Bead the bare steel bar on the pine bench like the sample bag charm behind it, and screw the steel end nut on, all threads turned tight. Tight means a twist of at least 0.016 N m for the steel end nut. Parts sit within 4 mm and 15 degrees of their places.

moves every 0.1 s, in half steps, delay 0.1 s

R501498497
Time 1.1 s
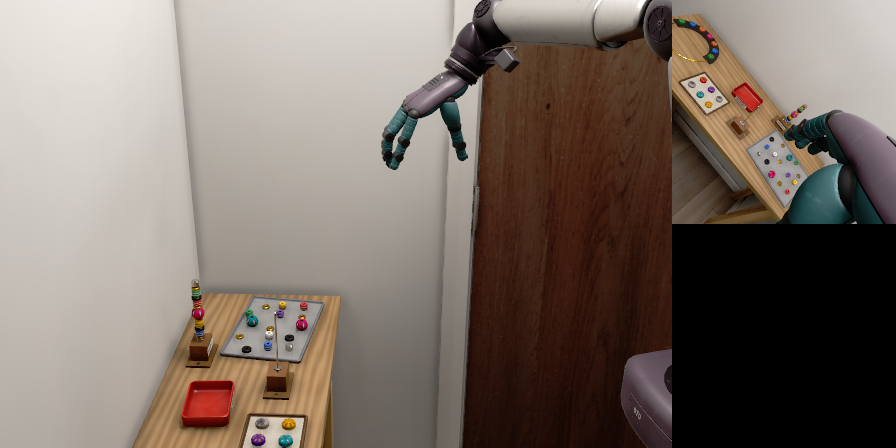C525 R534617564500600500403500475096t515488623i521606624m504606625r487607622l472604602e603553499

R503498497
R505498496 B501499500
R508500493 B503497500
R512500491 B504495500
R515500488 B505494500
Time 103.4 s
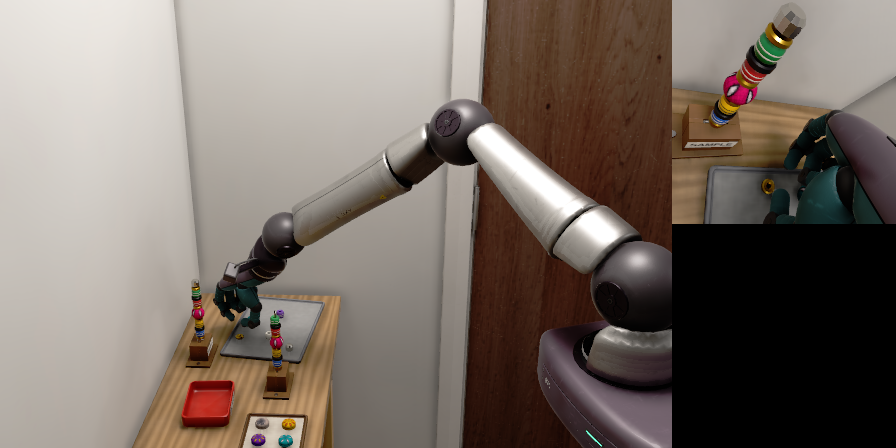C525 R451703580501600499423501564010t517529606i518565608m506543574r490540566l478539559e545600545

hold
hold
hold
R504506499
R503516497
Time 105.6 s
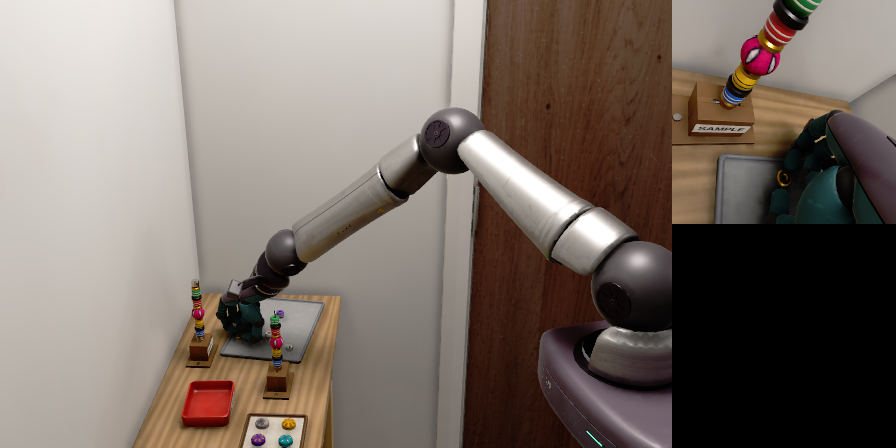C525 R452710580500600500423500564010t517529606i518565607m506543574r490540566l478539559e541603544

R512502491
R508500493
hold
hold
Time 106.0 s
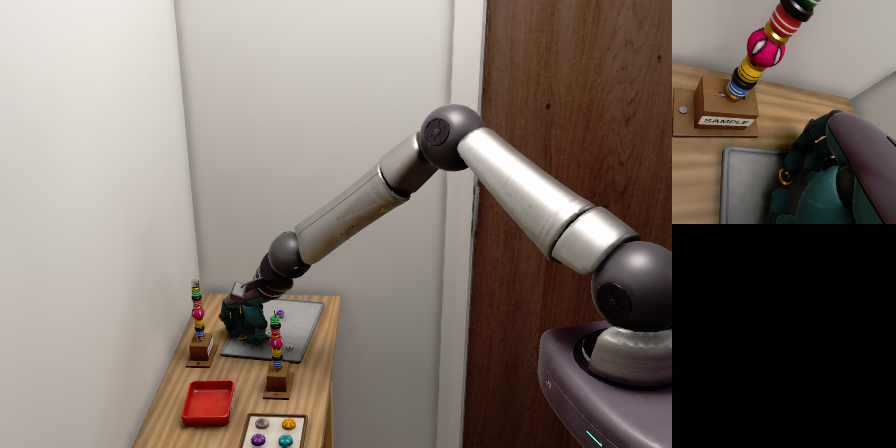C525 R453711579500600500424500564010t517529606i517565608m506543574r490540566l478539559e541602543

hold
Rt500505500i501494500
hold
hold
Ri501494499
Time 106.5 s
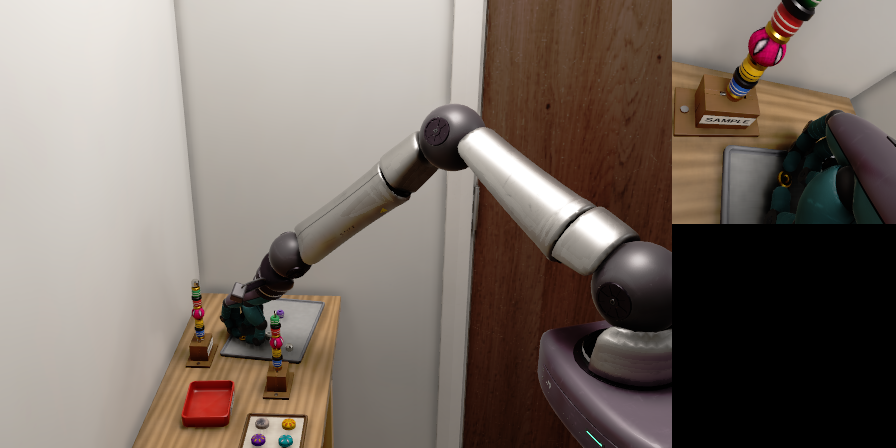C525 R453711579500600500423500564005t517533606i518561608m506543574r490540566l478539559e541601543

Rt500501500i500494499
Rt500497500i500499499
Rt500500498i500499498m500500499r500500499l501500499
Rm500500497r500500497l501501498
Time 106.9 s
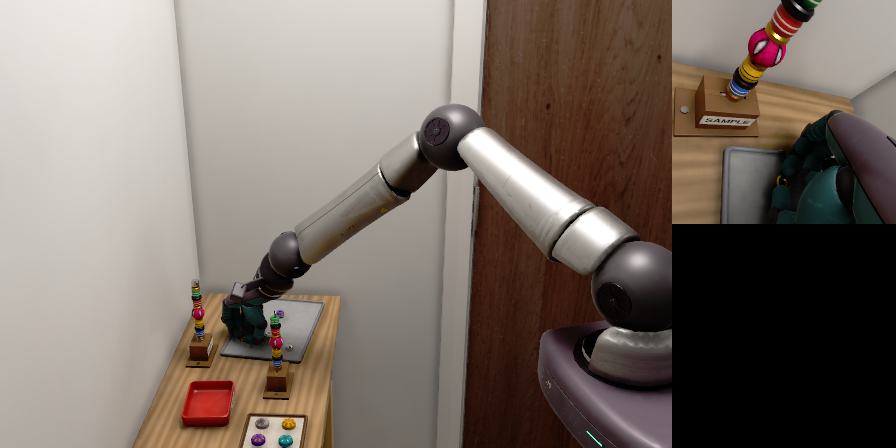C525 R453711579500600500423500564003t517533607i518558608m506543574r490540566l478539559e541601543

R502496499t500502499i500497499l501500497
R503484497m500500497r500500497
R505468492m500500497r500501498l500500498
R512442476500496500500
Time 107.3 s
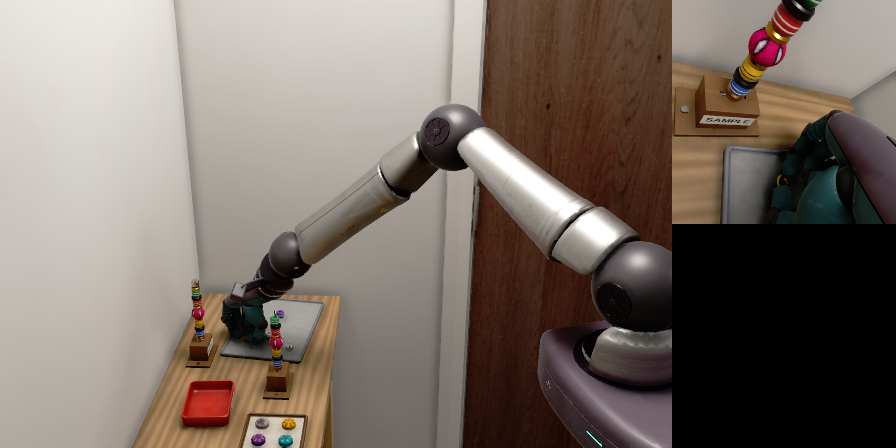C525 R453710579500600500424500564003t517533606i518558608m506543571r490540563l479539556e541601543

R519422461500490500500r499501499l500501499
R528406444500482500500
R536400431500476500500
R540398419500472500500
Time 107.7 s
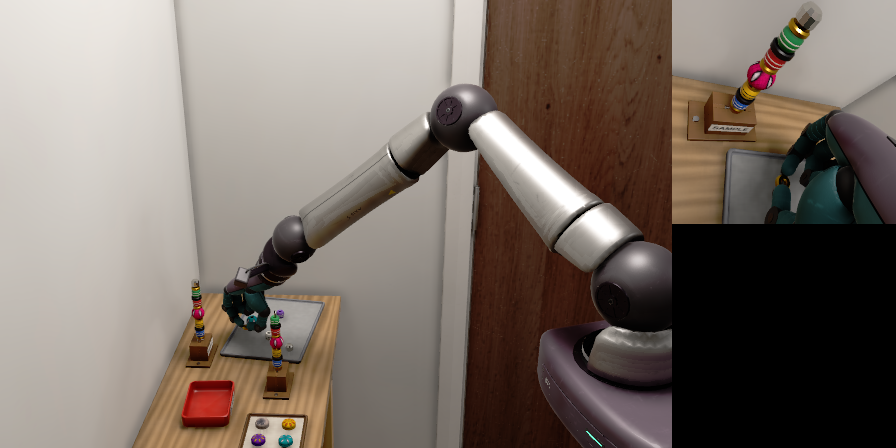C525 R456700574500600500421500561003t518533606i518558608m506543569r490541561l479540555e546592541

R542400413500468500500
R545404410500466500500
R546408408499468498500
R546416408499472498500
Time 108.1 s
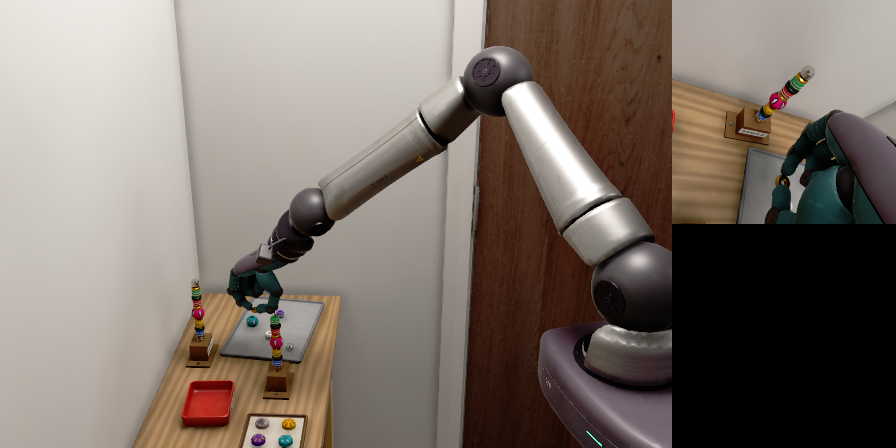C525 R462684561499600500412499547003t518533606i518558608m506543569r490541561l479540555e557579539

R543428411499476498500
R536448426
R528468444
R519484465
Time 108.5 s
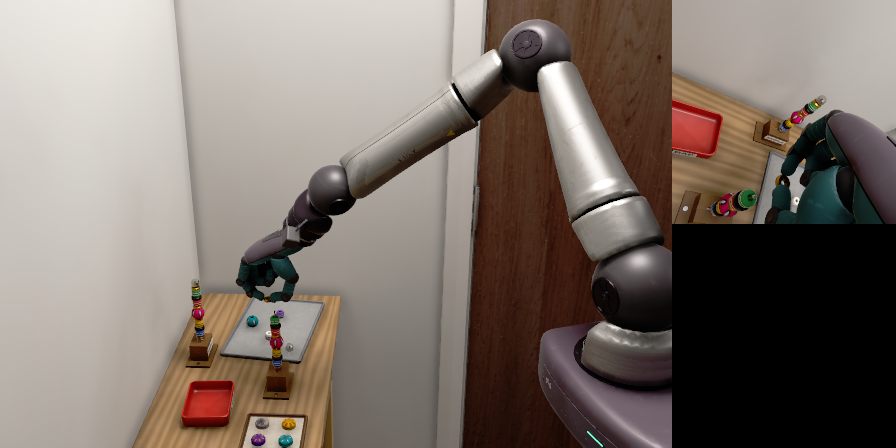C525 R469672547500600501406500535003t518533606i518558608m506543569r490541561l479540555e568570536

hold
hold
hold
R501498497
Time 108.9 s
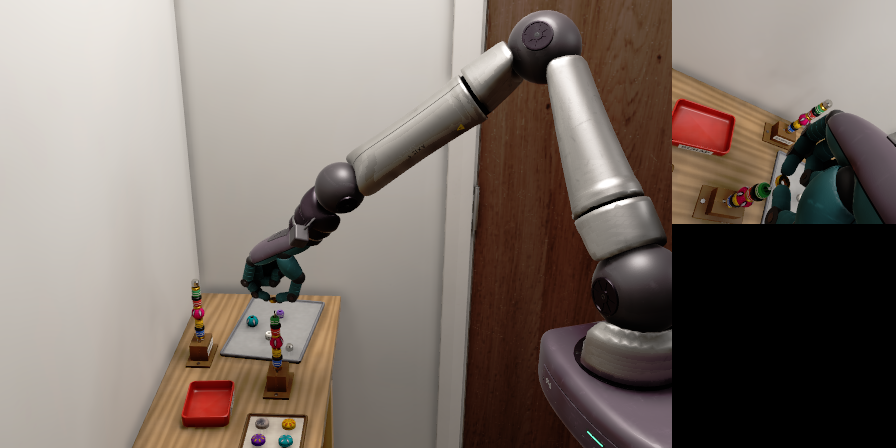C525 R471670543500600500406500534003t518533606i518558608m506543569r490541561l479540555e569567534

hold
R501504497
R502514499e490498495
R504520499
R504522499
R502520499501498502500
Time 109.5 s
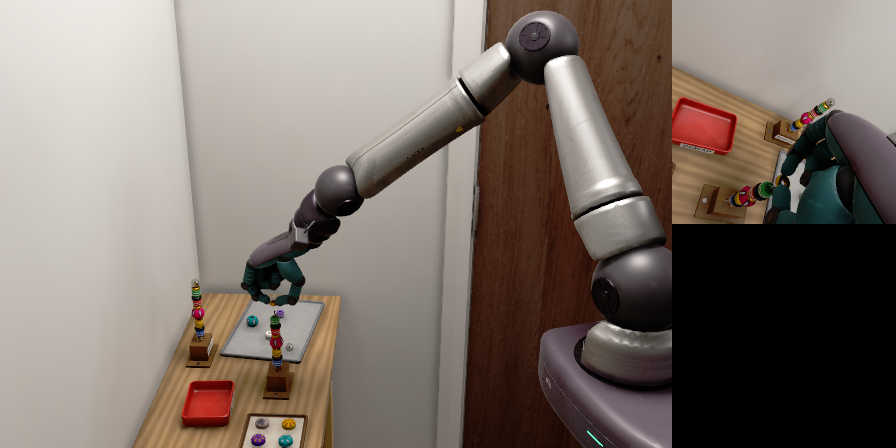C525 R471672543500600500406500534003t518533606i518558608m506543569r490541561l479540555e568567533

R502518499
R502516499
R502516499
R502514499
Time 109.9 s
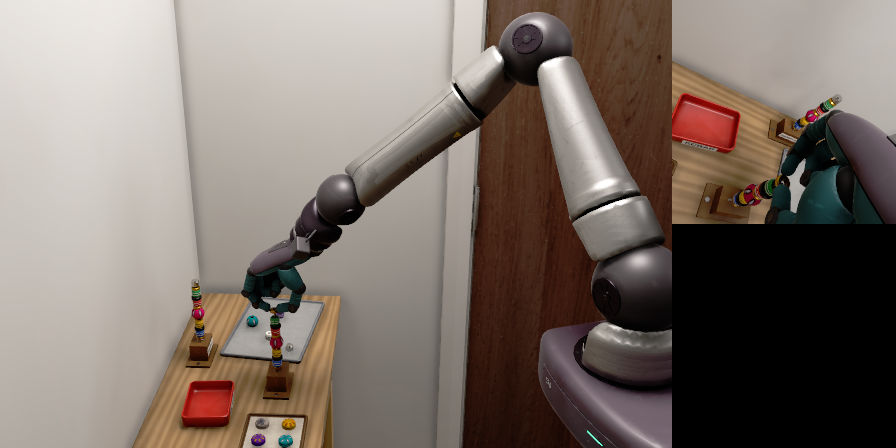C525 R471675543500600500406500533003t518533606i518558608m506543569r490541561l479540555e566567533

hold
hold
hold
hold
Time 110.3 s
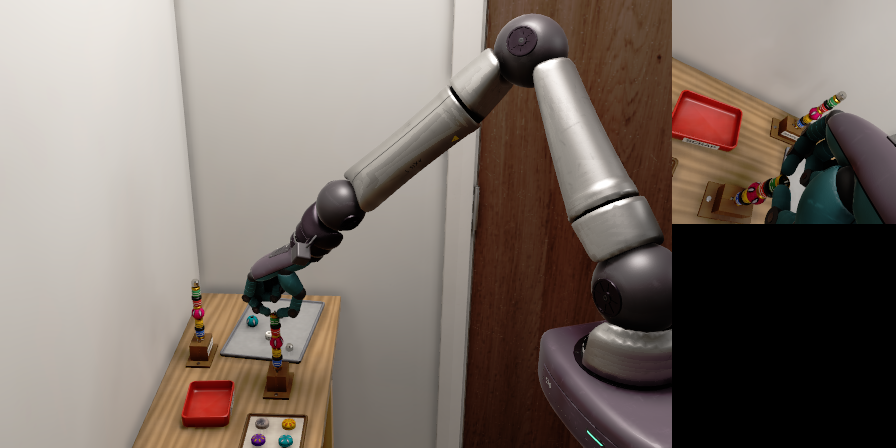C525 R471677543500600500406500533003t518533606i518558608m506543569r490541561l479540555e565568533

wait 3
R504498500
hold
hold
R502498499
hold
hold
Rt500501500i501498499
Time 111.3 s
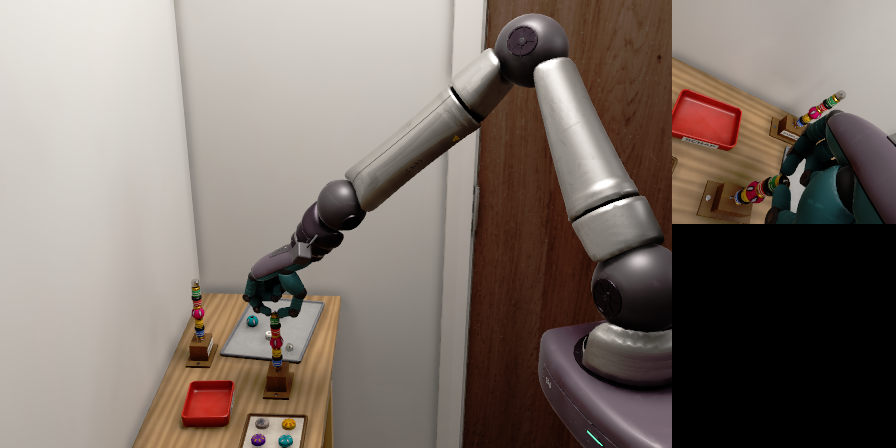C525 R471677543500600500406500533003t518533606i518558608m506543569r490541561l479540555e565568533

Rt500499500i500499500
Rt500498500i500502500
Rt500495500i499505500
Rt500497500i499507500m500500501r500500501l500500501
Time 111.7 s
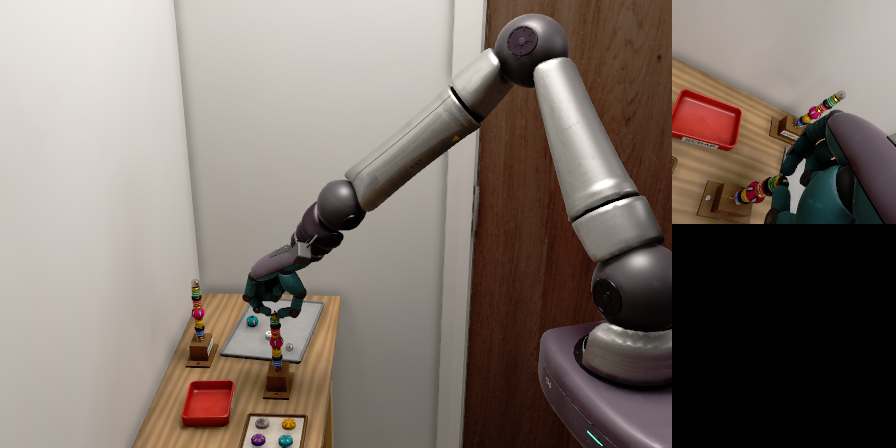C525 R471677543500600500406500533005t518531606i518559608m506543569r490541561l479540555e565568533

Rm500500502r500500502l500500502
hold
Rm500500504r500500502l500500502
R504500505m500500504r500500502
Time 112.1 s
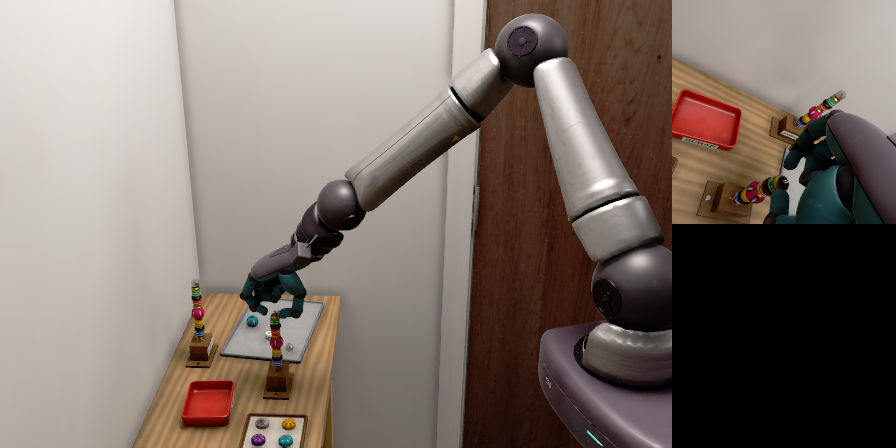C525 R471677543500600500406500533010t518529606i517565608m506543570r490541563l478540557e565568533

R508502521m500500502r500500502
R513516540500502500500m500500501l501500501
R515538563500504500500m500500501r500499501
R516564575500508500500
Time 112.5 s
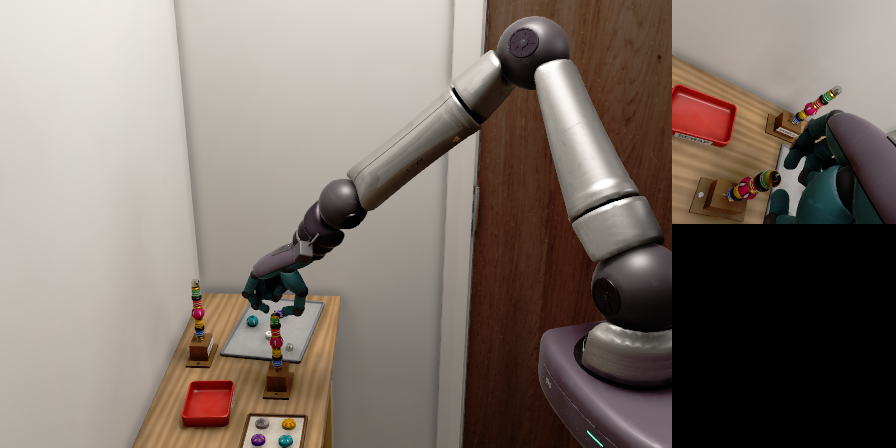C525 R472678547500600500406500533010t518529606i517565608m506543573r490541565l478540558e566569535

R512588583500510500500l500499501
R510598582500512500500e452554525
R509600580500510500500e448558522
R508584572500508500500e459554522
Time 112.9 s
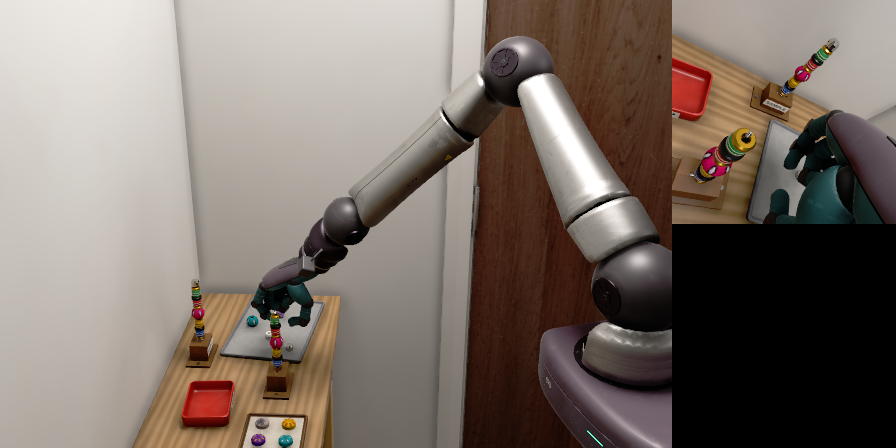C525 R473692560500600500408500538010t518529606i517565608m506543574r490540566l478539559e563577541

R507564557e478550526
R505540541e491536521
R504520522503502501500e498520511
Re500508504
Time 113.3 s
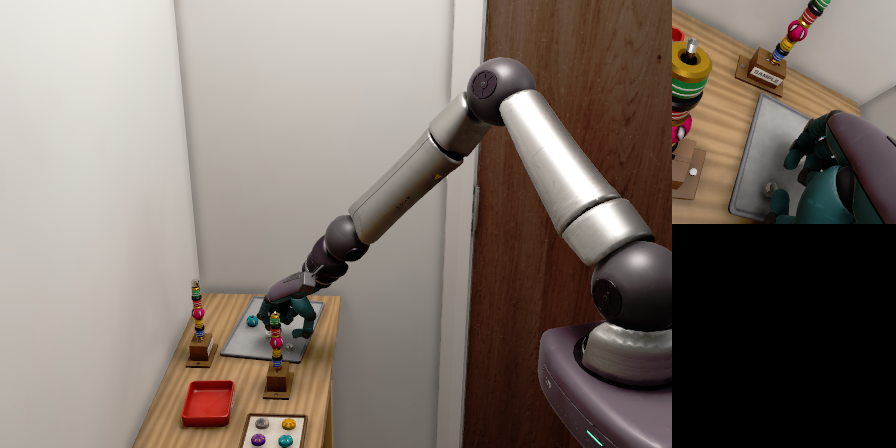C525 R474703569500600499409500541010t518529606i517565608m506543574r490540566l478539559e558585545

Re501502502
Re500500500
R502498499500500500500e500500500
hold
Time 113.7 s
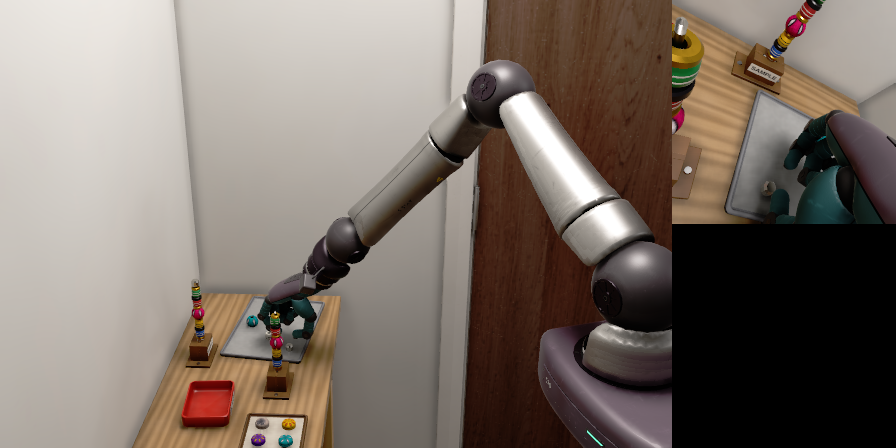C525 R474703570500600500409500541010t518529606i517565608m506543574r490540566l478539559e558586545

hold
hold
hold
R502508499
R503518497e490510502
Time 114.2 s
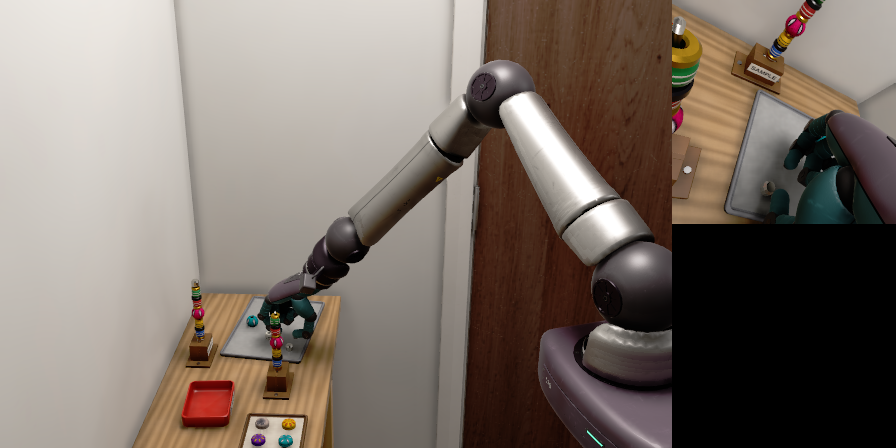C525 R474703570500600500409500541010t518529606i517565608m506543574r490540566l478539559e558586545

R503530497e490520508
R503534497
R502530499
R502522499
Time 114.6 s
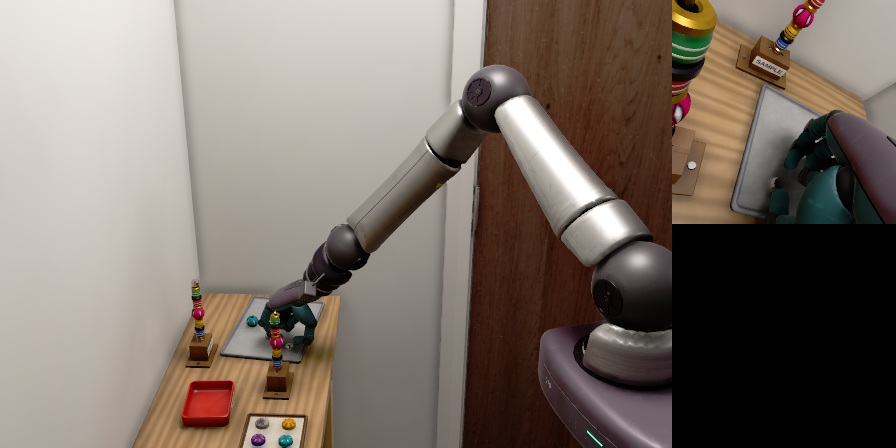C525 R474707570500600500409500541010t518529606i517565608m506543574r490540566l478539559e557589546

R502514499
hold
hold
R502498499
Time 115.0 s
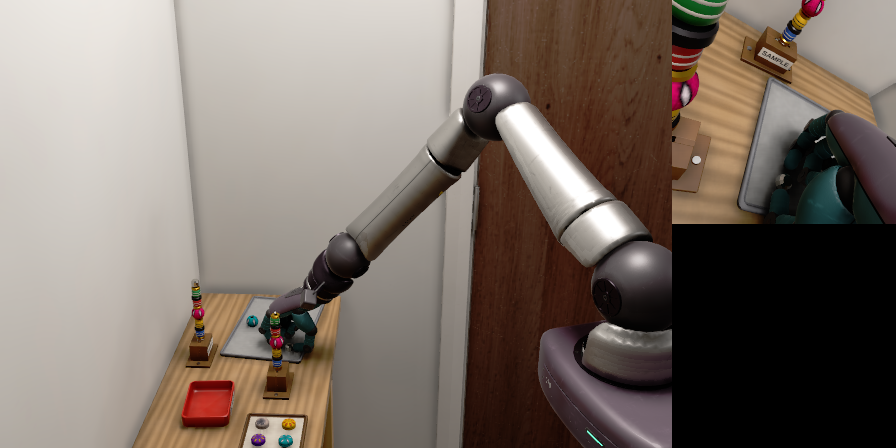C525 R474711570500600500409500541010t518529606i517565608m506543574r490540566l478539559e558592549

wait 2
Rt500505500i501495500
hold
Ri501495500
Ri500495500
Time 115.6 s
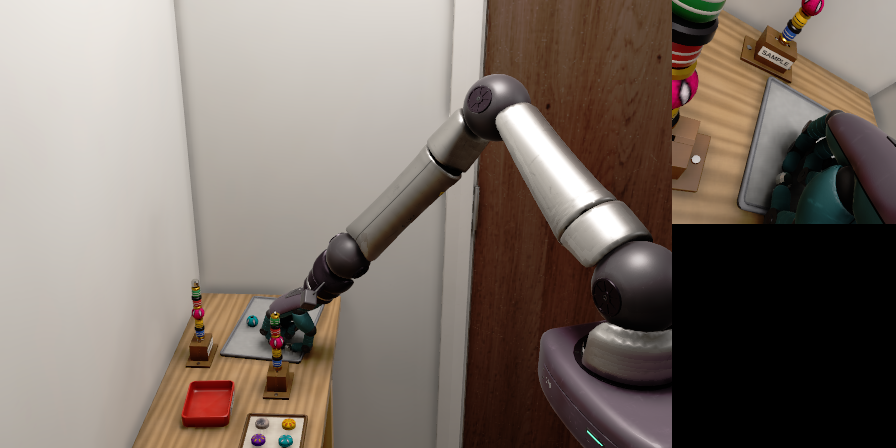C525 R474711570500600500409500541004t518533606i518561608m506543574r490540566l478539559e558592549

Rt500501500i500495500
Rt500498499i500498499
Rt500499499i500499498m500500498r500501498l501500498
Rt500503498i500497498m500500497r500500497
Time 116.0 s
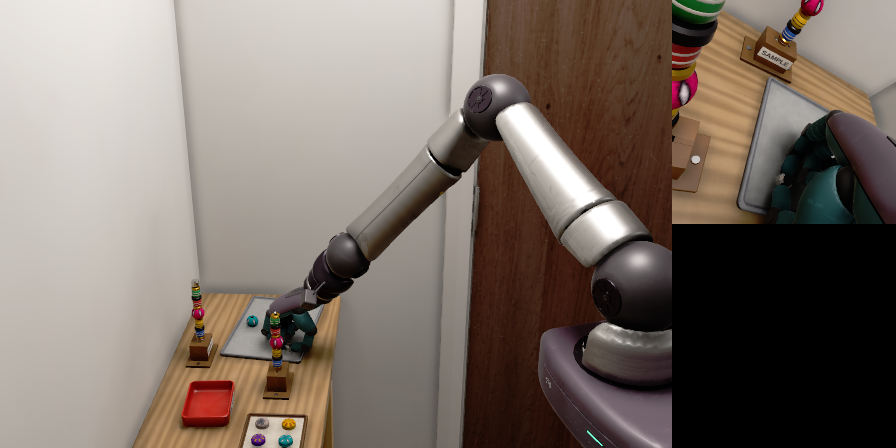C525 R474711570500600500409500541004t517532606i518558608m506543574r490540566l478539559e558592549

R501490497t500504499m500500497l501500497
R502476495m500500497r500500497e494478485
R501450487t500502500m500500497r500501498l500501498e506462481
R498424473500498500500e525448480
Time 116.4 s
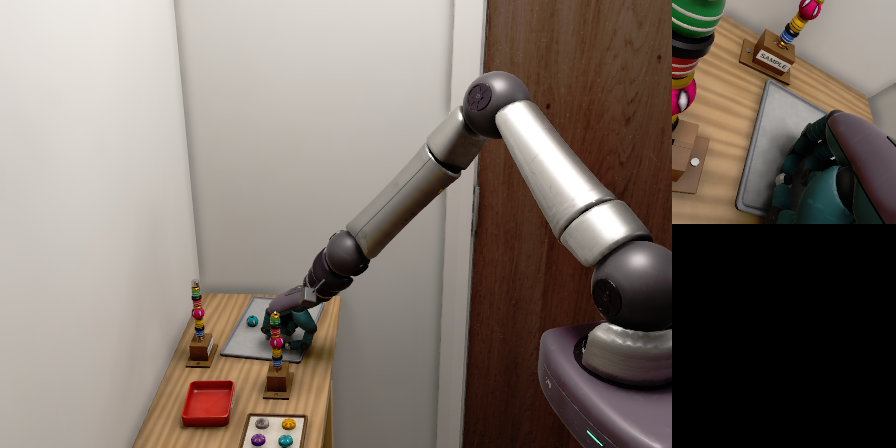C525 R474709570500600500409500541002t517533606i518558608m506543570r490540562l479539556e557591548

R497400458500496500500r500501499e542440480
R496386444500492500500e550438479
R493382432500490500500
R492380424500490500500
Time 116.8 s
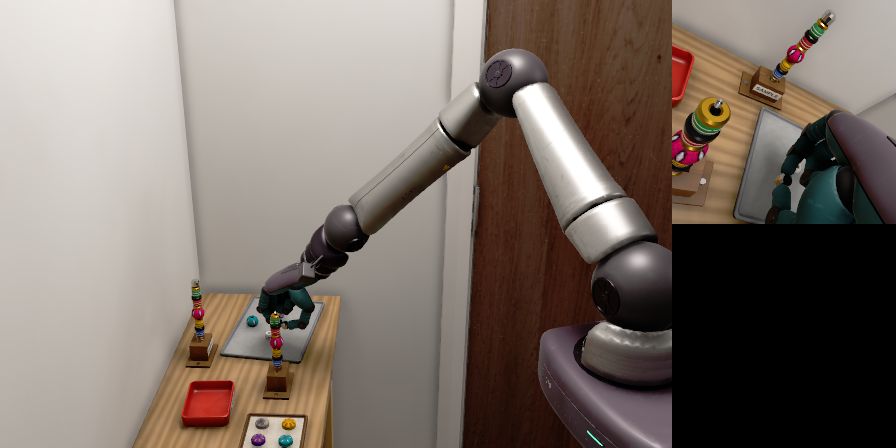C525 R473693564500600500408500539003t517533607i518558608m506543569r490541561l479540555e562582544

R491386420499490498500
R492396416497492499500
R492416422498494501500
R493442432500496500500
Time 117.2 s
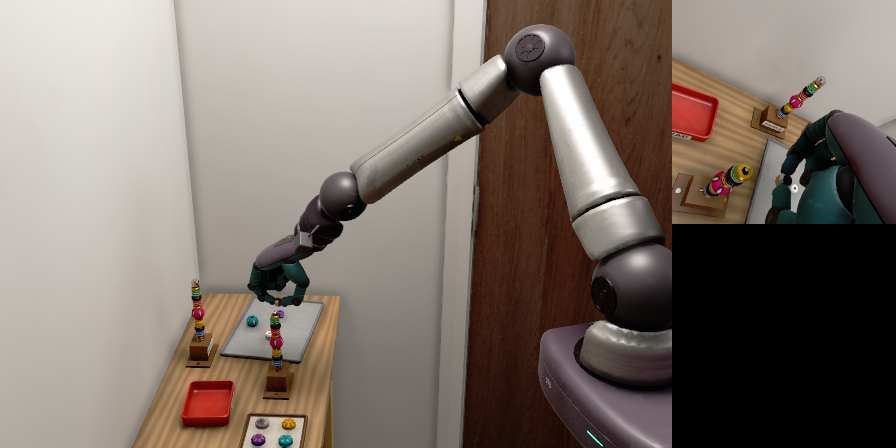C525 R472676551500600500406500535003t517533607i518558608m506543569r490541561l479540555e570573540

R494466451
R498484471
hold
hold
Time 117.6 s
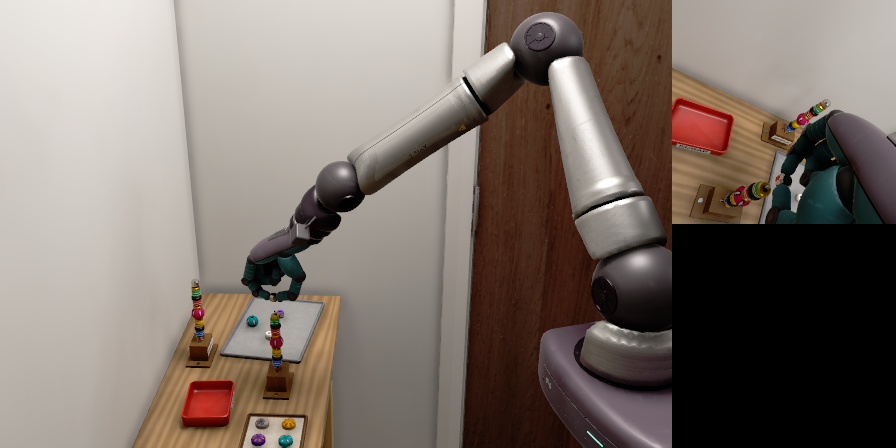C525 R471670544500600500406500533003t517533607i518558608m506543569r490541561l479540555e571568535

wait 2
R502502499
R502506499
R502510499
R504512499498500501500
